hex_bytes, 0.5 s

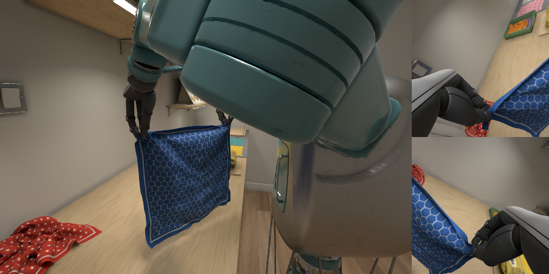R 71 93 645, -2 100 2, -75 -2 66, 0, tips 16 42 123, 21 56 124, 4 58 124. L -147 93 462, -2 100 1, 67 2 -74, 0, tips 15 -39 125, 20 -50 125, 4 -48 125. Base. Camera 1220, 0 22 98, 100 -1 0

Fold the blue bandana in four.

800800800800800800FFF800800800800800800800800800800800800800800800FFF800800800800800800800800800800800800
